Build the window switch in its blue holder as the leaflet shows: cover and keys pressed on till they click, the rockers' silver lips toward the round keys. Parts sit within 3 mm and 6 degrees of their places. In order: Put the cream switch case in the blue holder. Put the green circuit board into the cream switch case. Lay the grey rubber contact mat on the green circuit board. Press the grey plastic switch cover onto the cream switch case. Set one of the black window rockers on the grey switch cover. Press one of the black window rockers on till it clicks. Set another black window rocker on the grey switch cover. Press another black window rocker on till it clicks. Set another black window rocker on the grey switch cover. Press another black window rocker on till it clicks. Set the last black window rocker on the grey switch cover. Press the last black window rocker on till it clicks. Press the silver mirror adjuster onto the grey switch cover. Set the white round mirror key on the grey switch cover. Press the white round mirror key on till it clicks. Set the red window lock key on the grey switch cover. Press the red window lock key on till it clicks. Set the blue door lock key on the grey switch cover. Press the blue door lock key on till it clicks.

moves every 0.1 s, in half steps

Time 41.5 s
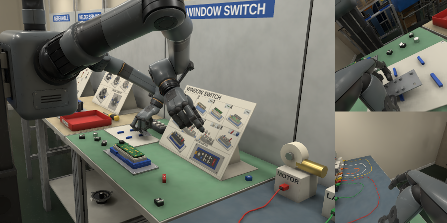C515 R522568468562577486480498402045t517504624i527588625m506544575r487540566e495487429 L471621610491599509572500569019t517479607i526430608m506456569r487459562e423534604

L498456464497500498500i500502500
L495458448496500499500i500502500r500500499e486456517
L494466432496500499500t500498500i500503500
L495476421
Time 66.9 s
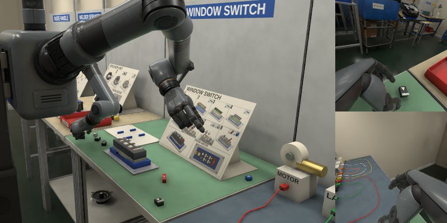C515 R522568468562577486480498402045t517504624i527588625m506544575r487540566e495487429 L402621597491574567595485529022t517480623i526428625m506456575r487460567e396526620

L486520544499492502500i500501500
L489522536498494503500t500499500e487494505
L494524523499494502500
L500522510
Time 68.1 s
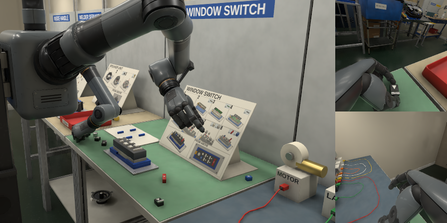C515 R522568468562577486480498402045t517504624i527588625m506544575r487540566e495487429 L400627603487574565593486534014t517475623i525434625m506456575r487460567e393527620

Lt499497500i499505500
Lt500499500i500503499
Lt500492498i499509497m500500498r500500498
Lt502485496i499515495m500500497r500500497
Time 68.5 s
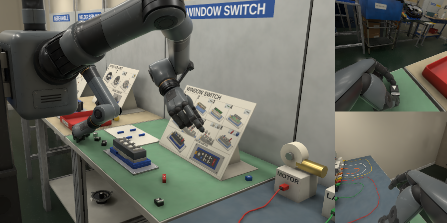C515 R522568468562577486480498402045t517504624i527588625m506544575r487540566e495487429 L400627603487574565593486534011t516474623i525437625m506456574r487460566e393527620

Lt502482495i499516494
L500496500499498502500t503482495i499517494m500500497r500500497
L500474500499496502500m500500497r500500497
L501452498500492500500m500500497
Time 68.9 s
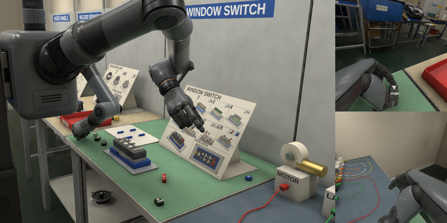C515 R522568468562577486480498402045t517504624i527588625m506544575r487540566e495487429 L400624603485575565592487536010t515473623i525437625m506456570r487460562e392526621

L505442493500480500500m500500497r500500497
L510438490498466499500
L524436480500456500500m500500497r500499497
L536438466500450500500
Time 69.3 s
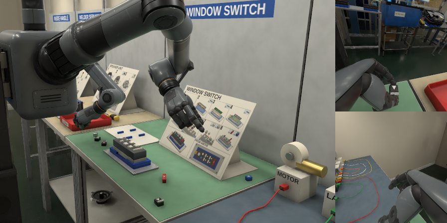C515 R522568468562577486480498402045t517504624i527588625m506544575r487540566e495487429 L403610600469575558579487560010t515473623i525437625m506456567r487459559e387519622

L550448457500448500500t505483496m500500497r500499498
L557460450500448500500
L562474446500446500500
L565486443501446498500m500499498r500499499e531512495
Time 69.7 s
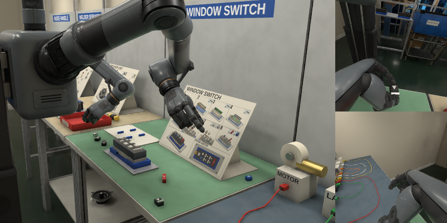C515 R522568468562577486480498402045t517504624i527588625m506544575r487540566e495487429 L415602588448575541549487586010t517473623i525437625m506456565r487458557e390519621

L566494441500446497500e529512493
L566498441498446499500
L565500443498446499500
L563502442500448497500
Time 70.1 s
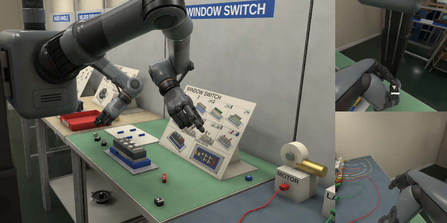C515 R522568468562577486480498402045t517504624i527588625m506544575r487540566e495487430 L429601574436575517512487598010t517473623i525437625m506455563r486458557e396523620

L563504442500446497500
L563504442501446498500
L563502442501446498500
L563502439500446497500
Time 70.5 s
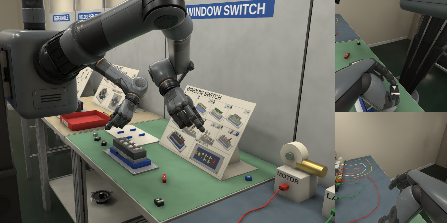C515 R522568468562577486480498402045t517504624i527588625m506544575r487540566e495487430 L441601563434575495477486596010t517473623i525437625m506455563r486458557e398527619

L561506440500446497500
L560508442500446497500
L555508446500450497500
L549510451500456497500
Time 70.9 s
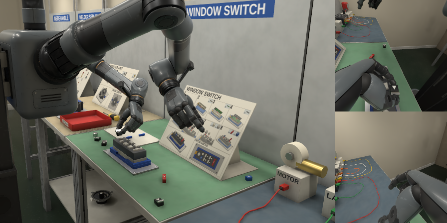C515 R522568468562577486480498402045t517504624i527588625m506544575r487540566e495487430 L456602548443576468439486578010t517473623i525437625m506455563r486458557e398530619

L539520462500466497500
L528524473498478499500
L514518488
L503508495
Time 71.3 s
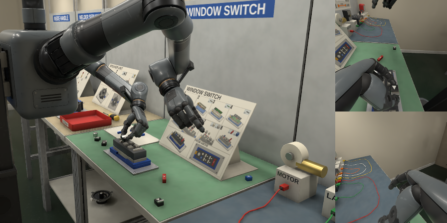C515 R522568468562577486480498402045t517504624i527588625m506544575r487540566e495487430 L461606543448575461429487569010t517473623i525437625m506455563r486458557e400533617

L500502500501498498500
hold
hold
L502504504494500501500
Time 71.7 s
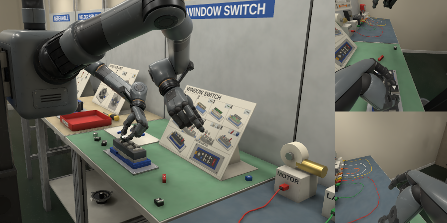C515 R522568468562577486480498402045t517504624i527588625m506544575r487540566e495487430 L461606544448576460428487569010t517473623i525437625m506455563r486458557e400533618

L504508508492500501500
L503512507493500503500
L500514503
L500512500
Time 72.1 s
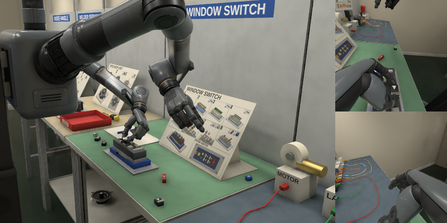C515 R522568468562577486480498402045t517504624i527588625m506544575r487540566e495487430 L462608545447573457429489569010t517473623i525437625m506455563r486458557e399536617

L501510498
L500508500
hold
hold
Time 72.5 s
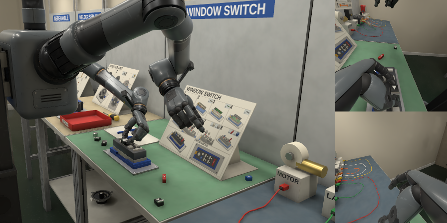C515 R522568468562577486480498402045t517504624i527588625m506544575r487540566e495487430 L462610545447573457429489569010t517473623i525437625m506455563r486458557e400537617

hold
Lt502491498i499509497
Lt500501500i500501500
Li500499500
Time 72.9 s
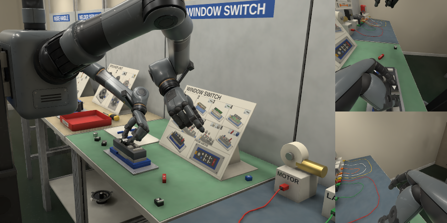C515 R522568468562577486480498402045t517504624i527588625m506544575r487540566e495487430 L462610545447573457429489569012t517474623i525436625m506455563r486458557e400537617

Lt500501500i500498500
Lt500501500i500498500
Lt500503500i500498500
Lt500504500i500497500
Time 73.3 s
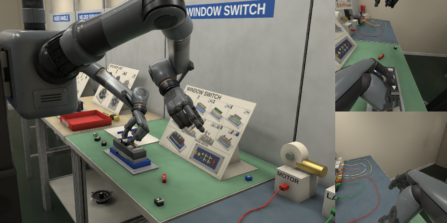C515 R522568468562577486480498402045t517504624i527588625m506544575r487540566e495487430 L462610545447573457429489569015t516476623i525433625m506455563r486458557e400537617

Lt500503500i500496500m500501502r500501502
Lt500501500m500501507r500501505
Lm500501509r500502506
L500498500m500501507r500502506
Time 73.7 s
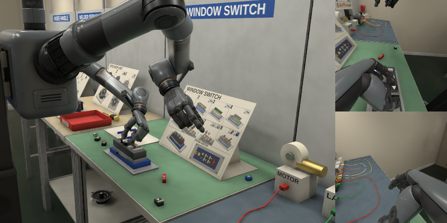C515 R522568468562577486480498402045t517504624i527588625m506544575r487540566e495487430 L462610545447573457429489569018t516478623i526430625m506456569r487459561e400537617

L500494500m500500505r500501505
L498486499r500500504
L498476499m500499502
L494476508505500503500
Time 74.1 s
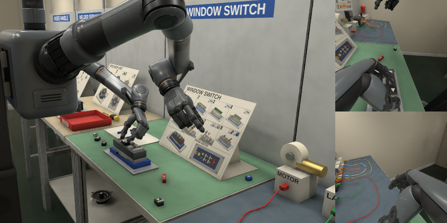C515 R522568468562577486480498402045t517504624i527588625m506544575r487540566e495487430 L462606545447573457429489569018t516478623i526430625m506456574r487460566e399535617

L483488527511500508500m500500501
L483502532511500508500
L491512516
L498516503
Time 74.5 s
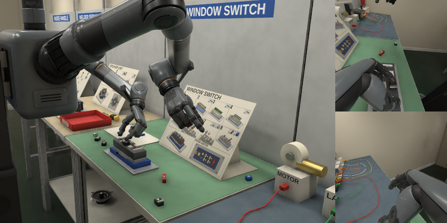C515 R522568468562577486480498402045t517504624i527588625m506544575r487540566e495487430 L459607550444574462429481568018t516478623i526430625m506456575r487460566e398532618

L500514500
L500512500i500499500
Li500498500
Li500497501
L498510503i500496501
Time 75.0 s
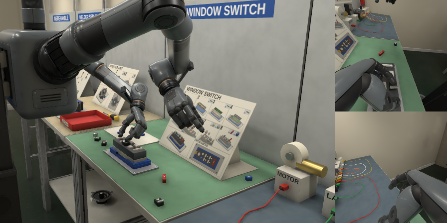C515 R522568468562577486480498402045t517504624i527588625m506544575r487540566e495487430 L459608549444573461429482568017t516478623i525432624m506456575r487460566e398533618

hold
L498506503t501503500i501492501
L499498502t500503500i501491501
L499490502i501490501
L500482500t500501500
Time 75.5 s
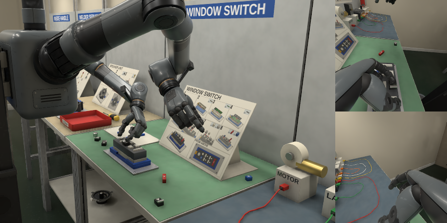C515 R522568468562577486480498402045t517504624i527588625m506544575r487540566e495487430 L459607550444573462429482568024t517481623i526424625m506456575r487460566e398532618

L498468503500502500500i500501500
L492454514500504500500i500504500
L484452537500512500500
L470464567498524499500
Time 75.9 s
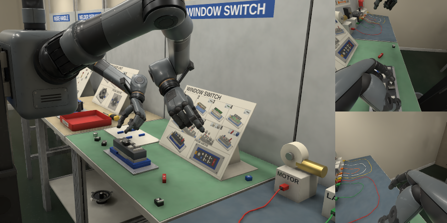C515 R522568468562577486480498402045t517504624i527588625m506544575r487540566e495487430 L458599552443574463431482570024t517481623i526425625m506456575r487460566e395527620

L460484592497532500500
L455502603497536500500
L455526598496536499500
L461552587496536499500
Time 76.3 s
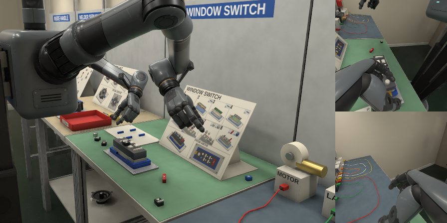C515 R522568468562577486480498402045t517504624i527588625m506544575r487540566e495487430 L449597572437574476449484584023t517481623i526426625m506456575r487460566e391525621

L469572569497534500500
L480580549499532502500
L487576532499526502500
L491566520500518500500
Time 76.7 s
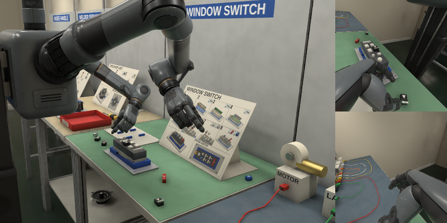C515 R522568468562577486480498402045t517504624i527588625m506544575r487540566e495487430 L443612586433574490470486595023t517481623i526426625m506456575r487460566e397534618

L495546511500510500500
hold
hold
hold
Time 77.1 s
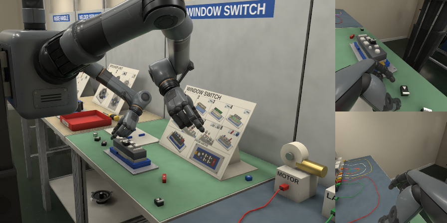C515 R522568468562577486480498402045t517504624i527588625m506544575r487540566e495487430 L442620588432573494476487596023t517481623i526426625m506456575r487460566e399537617

L481508492501502498500t500499500i500503499
L462516485501504498500t500493499i499509498m500500499r500500499
L454522485500504500500t500499500i500503500m500499500r500500501
L462526485500504500500t500493499i499507499m500500498r500500499e489500505
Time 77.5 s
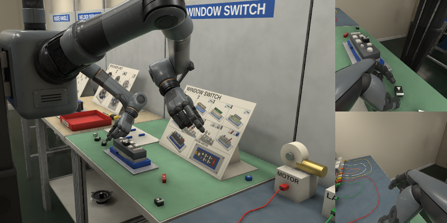C515 R522568468562577486480498402045t517504624i527588625m506544575r487540566e495487430 L435623586433574496479486597017t517477623i525432624m506456574r487460566e395537618

L477526491t500502501i500496501m500500501r500500501e494502501
L491522496500502500500
L497514498
L498506499
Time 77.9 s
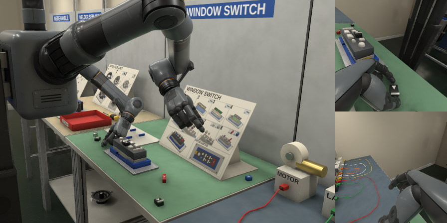C515 R522568468562577486480498402045t517504624i527588625m506544575r487540566e495487429 L432628585433574497480486597020t517479624i526429625m506456575r487460567e395538618

hold
hold
Lt500493500i499505500
hold
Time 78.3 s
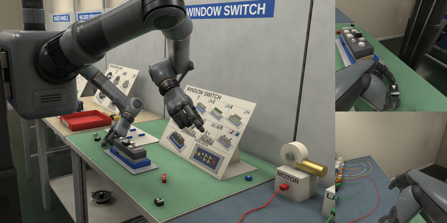C515 R522568468562577486480498402045t517504624i527588625m506544575r487540566e495487429 L432628585433574497480486597019t517478624i526429625m506456575r487460567e395538618

Lt500493500i499505500
Lt500495500i499506500
Lt500494500
Lt500495499i499504499m500500499r500500499
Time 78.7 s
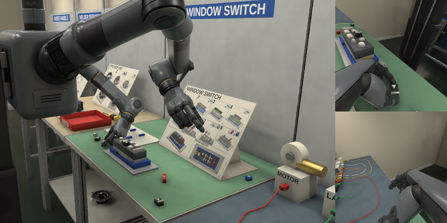C515 R522568468562577486480498402045t517504624i527588625m506544575r487540566e495487429 L432628585433574497480486597011t517473625i525434626m506456575r487460567e395538618

Lt501488496i499510496m500500497r500500497
Lt502483494i499515494
L500486500t501489497i499509497m500500497r500500497
L500460500500498500500t501492498i499507498m500500497r500500497
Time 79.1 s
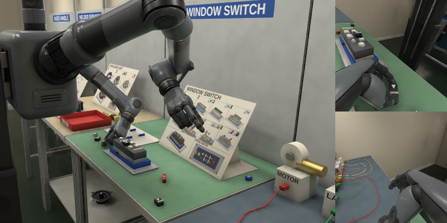C515 R522568468562577486480498402045t517504624i527588625m506544575r487540566e495487429 L432627585433574497480486597009t516471623i525435625m506456572r487460564e395537618

L505434496501490498500m500500497r500500497
L511416488501480498500m500500497r500500497
L525412471500474500500i499509498m500500497r500500497
L543422452499470502500t503489497i499510497m500500497
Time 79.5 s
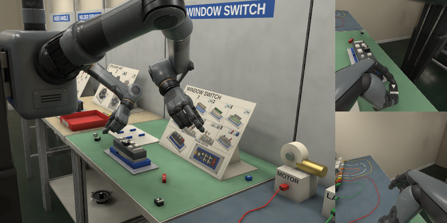C515 R522568468562577486480498402045t517504624i527588625m506544575r487540566e495487429 L435610582434575489468485594009t516471623i525435625m506456568r487460560e388528621

L560444435499468502500t503491498i499509498m500500497r500499497
L572468426500468500500t503489497i499510497m500500497
L575486421500468500500t503488497i499512496m500500497
L575498421498470499500t503486496i499514495m500499498r500499499
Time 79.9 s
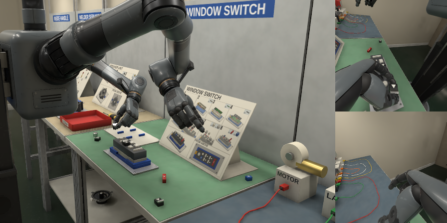C515 R522568468562577486480498402045t517504624i527588625m506544575r487540566e495487429 L448602568438574475449485585009t516471623i525434625m506456565r487459558e393528620

L569504426498472499500t503484496i499516495
L560508435500474500500t503482495i499517494r500499499
L552514446501478498500
L538524460500484497500
